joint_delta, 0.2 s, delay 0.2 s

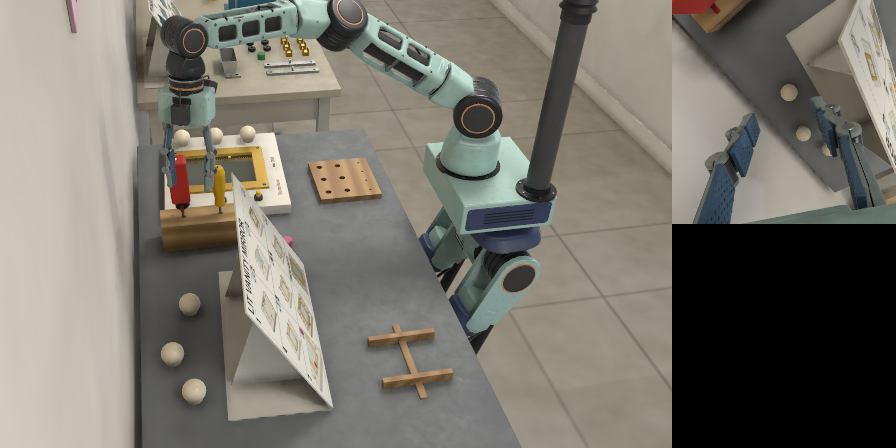R joints 18 57 65 52 -44 87 -42, 669 111 282, 5 14 -99, -94 34 0, 62. Torso joints 375. Base. Camera 681 1396 1109, -19 -78 -59, -98 21 3

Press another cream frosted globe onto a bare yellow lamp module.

R428578486476450446520500
